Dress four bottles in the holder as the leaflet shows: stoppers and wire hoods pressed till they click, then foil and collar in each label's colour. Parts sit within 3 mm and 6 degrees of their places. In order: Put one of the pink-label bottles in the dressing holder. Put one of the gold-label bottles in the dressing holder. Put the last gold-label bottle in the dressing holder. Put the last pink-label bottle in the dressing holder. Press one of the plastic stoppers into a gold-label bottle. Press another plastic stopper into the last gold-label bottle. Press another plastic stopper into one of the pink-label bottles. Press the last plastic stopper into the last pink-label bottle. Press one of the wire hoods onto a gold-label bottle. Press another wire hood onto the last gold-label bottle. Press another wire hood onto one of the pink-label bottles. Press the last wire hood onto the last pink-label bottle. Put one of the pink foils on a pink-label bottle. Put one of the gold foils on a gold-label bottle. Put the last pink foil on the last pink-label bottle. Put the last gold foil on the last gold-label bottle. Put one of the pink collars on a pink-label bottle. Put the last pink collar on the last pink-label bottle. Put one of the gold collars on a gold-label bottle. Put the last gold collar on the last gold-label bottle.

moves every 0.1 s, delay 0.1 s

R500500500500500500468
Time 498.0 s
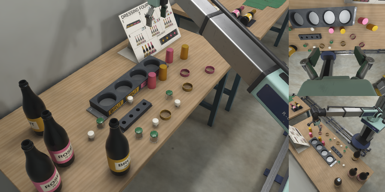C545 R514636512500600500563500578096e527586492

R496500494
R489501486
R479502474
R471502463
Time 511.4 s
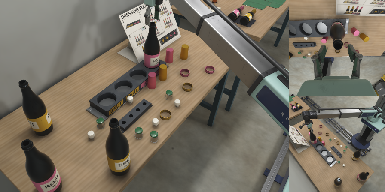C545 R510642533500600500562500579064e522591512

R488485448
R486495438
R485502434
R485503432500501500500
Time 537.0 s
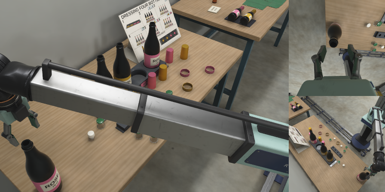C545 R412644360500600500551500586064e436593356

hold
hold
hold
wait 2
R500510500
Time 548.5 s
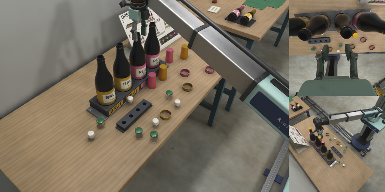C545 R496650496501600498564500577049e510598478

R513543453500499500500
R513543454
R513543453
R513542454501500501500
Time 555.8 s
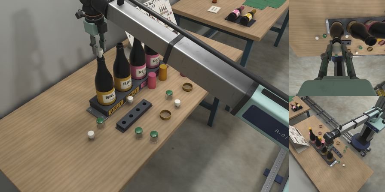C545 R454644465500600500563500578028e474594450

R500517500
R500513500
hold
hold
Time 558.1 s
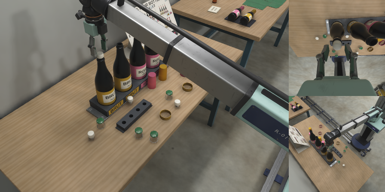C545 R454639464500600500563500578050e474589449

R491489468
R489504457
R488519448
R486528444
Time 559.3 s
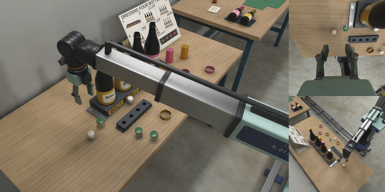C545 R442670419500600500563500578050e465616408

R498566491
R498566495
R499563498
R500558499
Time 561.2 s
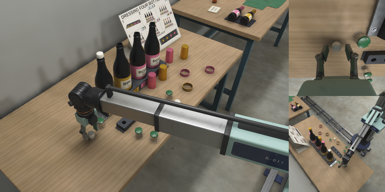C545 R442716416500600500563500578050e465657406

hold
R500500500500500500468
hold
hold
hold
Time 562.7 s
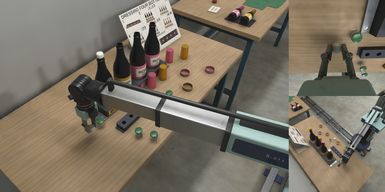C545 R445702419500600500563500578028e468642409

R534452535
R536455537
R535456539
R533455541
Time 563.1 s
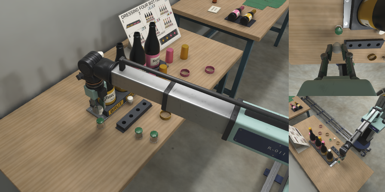C545 R456685431500600500563500578028e479628420

R530455542
R527455544
R523455546
R518455548
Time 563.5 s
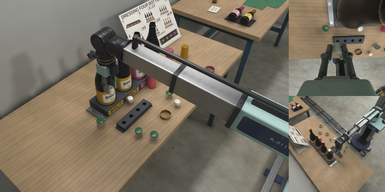C545 R467669446500600500563500578028e488614434

R514454550
R510455551
R507455552
R504456552
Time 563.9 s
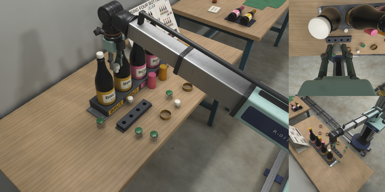C545 R471653463500600500563500578028e490599450

R503457551
R502460549
R502469542
R501481533
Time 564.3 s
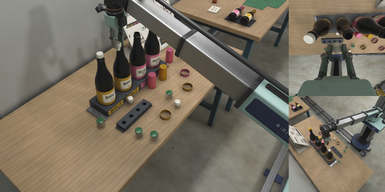C545 R473638481500600500563500578028e490587466

R501497521
R500509511
R500511504
R500507502
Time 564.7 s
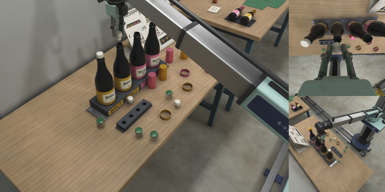C545 R473637488500600500563500578028e490587471

hold
hold
hold
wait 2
R500509499
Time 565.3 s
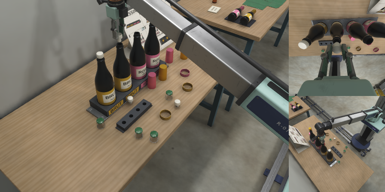C545 R473638489500600500563500578028e490588472

R501517499
R501524499
R500524500
R500521500
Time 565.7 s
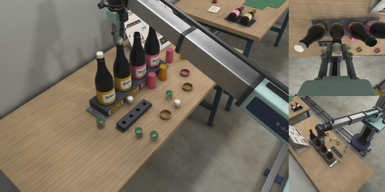C545 R473645488500600500563500578028e490594471

R500517500
R500513500
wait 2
R500508500
R500504500
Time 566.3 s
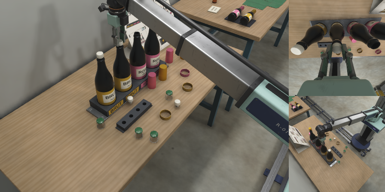C545 R473646488499600500563500578028e490595471

R500500500
R500497499
hold
hold
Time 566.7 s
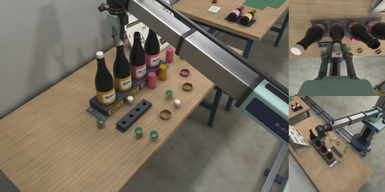C545 R473646488500600500563500578028e491595471

R500497500500499500516
hold
hold
hold
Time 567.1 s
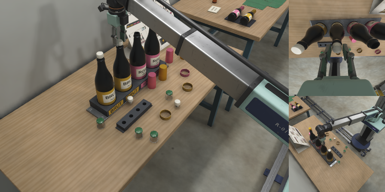C545 R473645488499600500562500578044e491594471

hold
hold
hold
R501490499500500500506
R502481496
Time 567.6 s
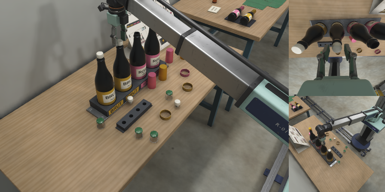C545 R473645488500600500562500578044e490594471

R506478489501500501500
R511484479
R518497467502500502500
R523508459503500503500
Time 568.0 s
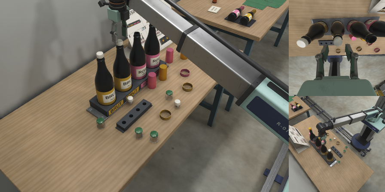C545 R475639484499600501562500578050e494589465

R523523459503500504500
R519536466503500504500
R511549479503500504500
R505558490503500504500
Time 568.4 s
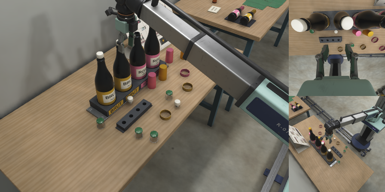C545 R483647471494600505562500578050e504599450

R502562497503500504500
R500564499503500505500
R500563500504500505500
R500563500504500505500
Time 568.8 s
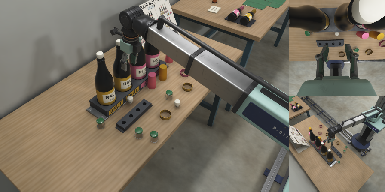C545 R483669469489599509562500578050e508619447

R500563501504500504500
R500563501503500504500
R500559500503500504500
R500553500
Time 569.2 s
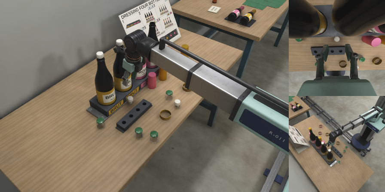C545 R483692469484598513562500578050e511639445

R500541500502500502500
R500530500
R500516500501500501500
R500507500
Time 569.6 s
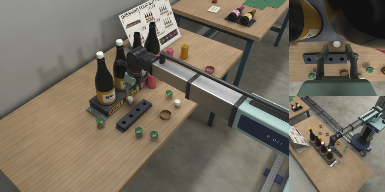C545 R483706469482597515562500578050e512649444

hold
hold
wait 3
R500510500
R501521499
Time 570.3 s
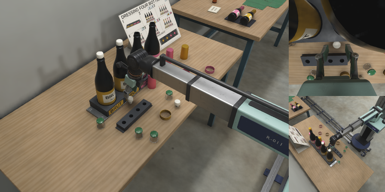C545 R483707469481597515562500578050e512650444

R501527499
R500524500
R500514500
R500507500
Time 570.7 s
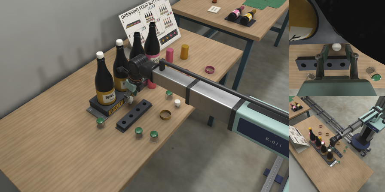C545 R483715469481597515562500578050e512657443

hold
R500500500500501500468
hold
hold
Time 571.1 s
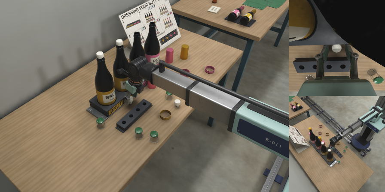C545 R483716469481597515563500578049e512658443

hold
hold
hold
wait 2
R500489500
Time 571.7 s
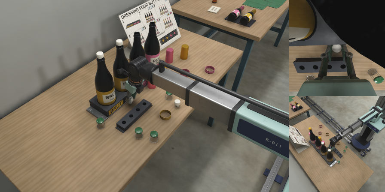C545 R483716469481597515563500578028e512658443

R500475500
R500458500
R500446500
R500437500
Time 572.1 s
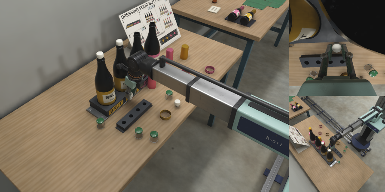C545 R483704469481597515563500578028e512647443

R500433500
R500433500
R500433500
R501433502
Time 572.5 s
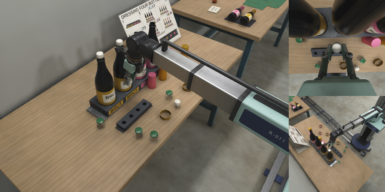C545 R483680469481597515563500578028e512627443

R501433505
R503435513
R504438522
R507443533
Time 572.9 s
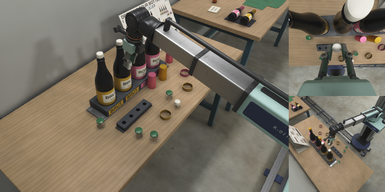C545 R484657473481597515563500578028e512607447

R509450542
R511459550
R512465556
R512471558
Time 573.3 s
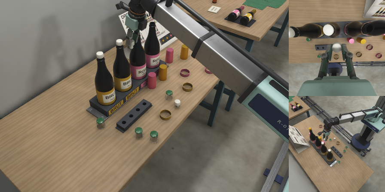C545 R488641489481597515563500578028e514592462

R512474557
R511483550
R509492540
R506505526
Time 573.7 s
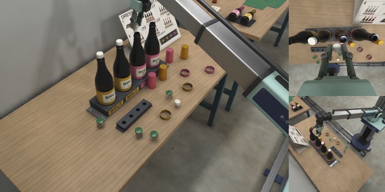C545 R492634507481597515563500578028e517586479

R503512514
R501512506
R500507502
hold
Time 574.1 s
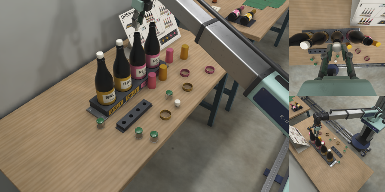C545 R492638511481597515563500578028e518589483

hold
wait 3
R500508499
R500517499
R500524499
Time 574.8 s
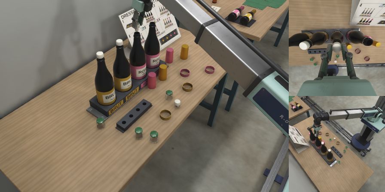C545 R493639511481597515563500578028e518591483

R500524500
R499521501
R499517501
hold
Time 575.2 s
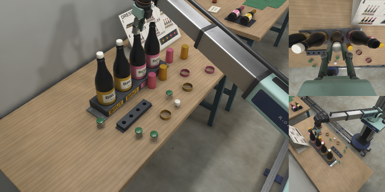C545 R493646511481597516563500578028e518597483

R499513501
hold
hold
R499508500
R499503500
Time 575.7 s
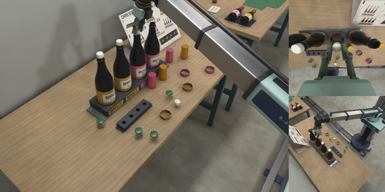C545 R493646511480597516563500578028e518597483

R499500500
R500497500
hold
R500497499500499500500
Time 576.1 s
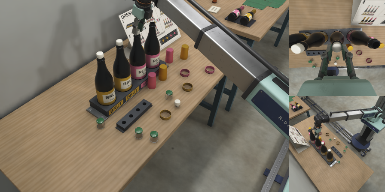C545 R493646511481597515563500578028e518596482

hold
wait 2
R500497499500500500516
hold
hold
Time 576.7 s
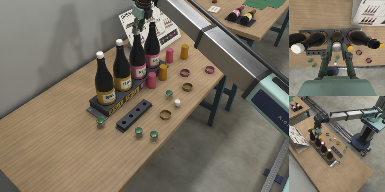C545 R493645511481597515563500578034e518596482

hold
R500501501
hold
hold
hold
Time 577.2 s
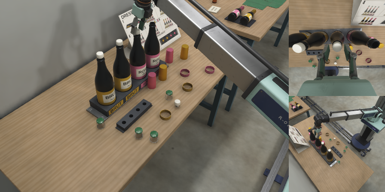C545 R493645511481597515562500578044e518596482

R501491499500500500506
R502483498
R506485494499500499500
R512496489
R519514482498500498500
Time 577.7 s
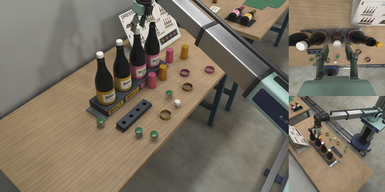C545 R494641509481597515562500578050e519592481

R525527476498500498500
R529537471498500497500
R531543468497500496500
R533544467497500496500
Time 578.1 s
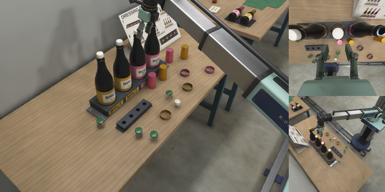C545 R502650501484598513562500578050e527602473

R534545467497500496500
R535545467497500496500
R535545466497500496500
R534545466496500496500
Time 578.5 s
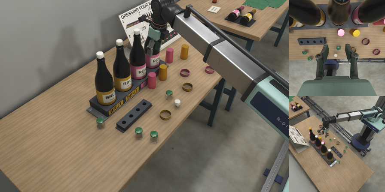C545 R514666489489599509562500578050e536615463

R534545467496500495500
R534545467496500495500
R534545467497500496500
R534545466497500496500
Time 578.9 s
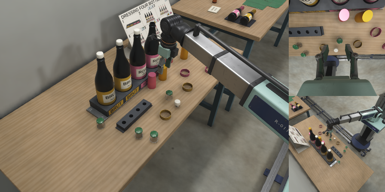C545 R526682477494600505562500578050e545629453

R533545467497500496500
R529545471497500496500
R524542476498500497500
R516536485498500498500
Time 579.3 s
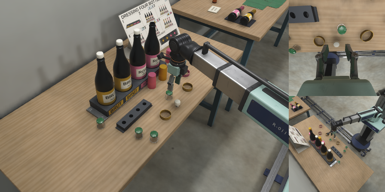C545 R537698466498600501562500578050e553642444

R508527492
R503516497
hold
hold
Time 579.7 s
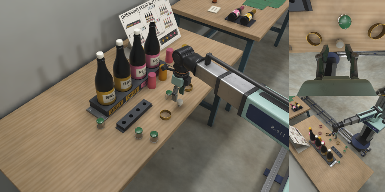C545 R540707463500600500562500578050e555649443

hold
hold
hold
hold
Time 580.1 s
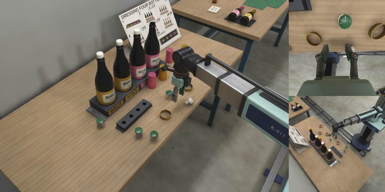C545 R540707463500600500562500578050e555649443

R500497500499504498500
R500493500498508497500
R501488500496513495500
R502484500494516494500
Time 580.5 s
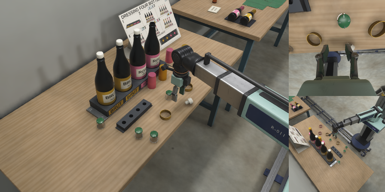C545 R540705463502600498568500573050e553647444

R504483501493518493500
R506484502492520493500
R509486502491520494500
R511488503491521495500
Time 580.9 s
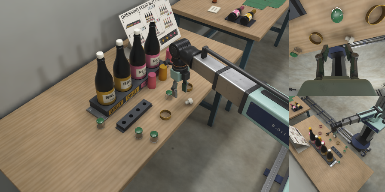C545 R542699464509599487583500555050e551643450

R513492503491521495500
R514495504490521495500
R514498504490520496500
R514500504490520497500
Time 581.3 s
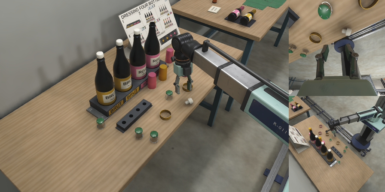C545 R547697465509596474595500532050e555642459

R513502504490520498500
R513503504490521498500
R513504504489521499500
R513504504489521499500
